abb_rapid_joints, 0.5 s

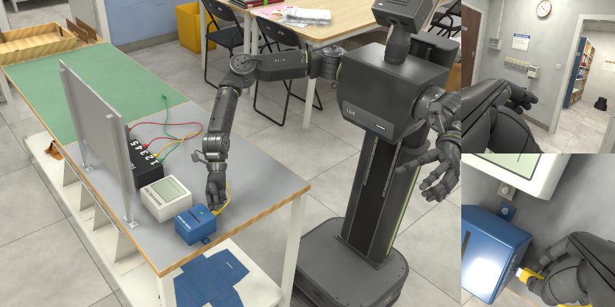R joints 88 38 -116 78 111 -31 133, 632 -124 43, 37 87 -33, 6 -38 -92, 2, tips 15 41 102, 18 57 107, 3 54 107, -8 32 50, -18 32 45. L joints -11 86 38 138 39 -67 120, 488 339 397, 81 -35 -46, -52 -79 -32, 81, tips 13 10 103, 18 -89 104, 3 -89 105, -11 -90 102, -24 -88 86. Torso joints 677. Base. Camera 1151 598 912, -50 -63 -60, -79 62 1
T_ROB_R: MoveAbsJ [88.4,38.4,-115.5,78.4,111.5,-30.9,133.0], vmax, fine, tool0;
T_ROB_R: g_MoveTo 2.5;
T_ROB_R: Set_thumb [15.2,40.9,101.5];
T_ROB_R: Set_index [17.9,57.4,106.7];
T_ROB_R: Set_middle [2.7,54.5,106.8];
T_ROB_R: Set_ring [-7.9,31.6,49.7];
T_ROB_R: Set_little [-17.5,32.0,45.4];
T_ROB_L: MoveAbsJ [-11.1,86.2,37.6,138.0,38.8,-67.3,120.3], vmax, fine, tool0;
T_ROB_L: g_MoveTo 80.6;
T_ROB_L: Set_thumb [12.6,10.3,103.3];
T_ROB_L: Set_index [17.8,-89.0,104.3];
T_ROB_L: Set_middle [3.3,-89.5,105.3];
T_ROB_L: Set_ring [-10.6,-90.1,102.1];
T_ROB_L: Set_little [-23.6,-87.9,85.7];
Set_torso [677.1];
Set_base [0.0,0.0,0.0];

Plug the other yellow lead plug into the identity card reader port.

T_ROB_R: MoveAbsJ [86.9,36.6,-113.6,74.2,113.3,-32.5,130.3], vmax, fine, tool0;
T_ROB_R: g_MoveTo 0.0;
T_ROB_R: Set_thumb [13.9,52.3,95.5];
T_ROB_R: Set_index [17.5,47.8,104.4];
T_ROB_R: Set_middle [3.1,46.8,104.0];
T_ROB_R: Set_ring [-8.0,31.7,49.3];
T_ROB_R: Set_little [-17.1,32.1,45.5];
T_ROB_L: MoveAbsJ [-11.1,86.3,37.4,137.9,38.7,-67.1,120.5], vmax, fine, tool0;
Set_base [-0.1,0.0,0.0];
